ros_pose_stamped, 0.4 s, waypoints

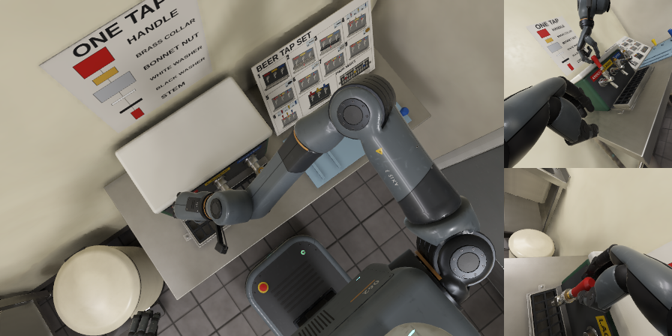R 476 106 1060, -1 0 -100, 77 64 -1, 16, tips 17 29 123, 25 63 124, 6 61 124, -13 41 58. L 330 370 977, 37 -39 -84, -60 59 -53, 22, tips 17 -27 123, 25 -66 124, 6 -66 125, -14 -66 121. Base. Camera 316 44 2107, 15 -12 -98, -64 -76 0
right_pose: {position: {x: 0.4762, y: 0.1057, z: 1.0598}, orientation: {x: -0.425, y: -0.905, z: 0.001, w: 0.003}}
right_gripper: {position: 0.0162}
right_thumb: {thumb_x: 0.0166, thumb_y: 0.0292, thumb_z: 0.1234}
right_index: {index_x: 0.0250, index_y: 0.0631, index_z: 0.1244}
right_middle: {middle_x: 0.0056, middle_y: 0.0606, middle_z: 0.1236}
right_ring: {ring_x: -0.0134, ring_y: 0.0410, ring_z: 0.0580}
left_pose: {position: {x: 0.3304, y: 0.3698, z: 0.9769}, orientation: {x: -0.371, y: 0.886, z: -0.260, w: 0.100}}
left_gripper: {position: 0.0220}
left_thumb: {thumb_x: 0.0165, thumb_y: -0.0274, thumb_z: 0.1232}
left_index: {index_x: 0.0252, index_y: -0.0660, index_z: 0.1245}
left_middle: {middle_x: 0.0056, middle_y: -0.0658, middle_z: 0.1249}
left_ring: {ring_x: -0.0143, ring_y: -0.0662, ring_z: 0.1210}
base: {forward: 0.0000, left: 0.0000, turn_left: 0.000}

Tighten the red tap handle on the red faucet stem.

right_pose: {position: {x: 0.4768, y: 0.1062, z: 1.0605}, orientation: {x: -0.780, y: -0.626, z: -0.002, w: -0.002}}
right_gripper: {position: 0.0012}
right_thumb: {thumb_x: 0.0191, thumb_y: 0.0424, thumb_z: 0.1202}
right_index: {index_x: 0.0240, index_y: 0.0567, index_z: 0.1225}
right_middle: {middle_x: 0.0056, middle_y: 0.0564, middle_z: 0.1219}
right_ring: {ring_x: -0.0132, ring_y: 0.0412, ring_z: 0.0576}
left_pose: {position: {x: 0.3304, y: 0.3707, z: 0.9766}, orientation: {x: -0.371, y: 0.886, z: -0.260, w: 0.100}}
left_gripper: {position: 0.0222}
left_thumb: {thumb_x: 0.0168, thumb_y: -0.0268, thumb_z: 0.1229}
left_index: {index_x: 0.0248, index_y: -0.0660, index_z: 0.1244}
left_middle: {middle_x: 0.0056, middle_y: -0.0656, middle_z: 0.1247}
left_ring: {ring_x: -0.0140, ring_y: -0.0659, ring_z: 0.1210}
